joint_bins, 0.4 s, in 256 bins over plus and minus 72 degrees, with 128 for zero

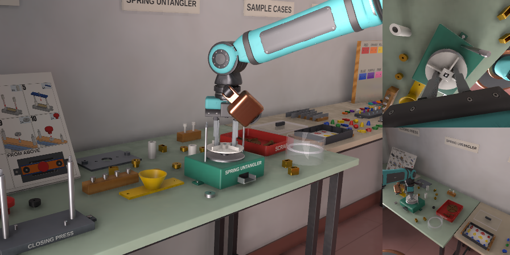R joints -15 -7 118 0 69 -118, 544 129 95, 0 0 -100, -73 -68 0, 35. Camera -207 982 396, 70 -68 -23, -69 -72 2

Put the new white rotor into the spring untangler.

128 129 129 128 126 128 59
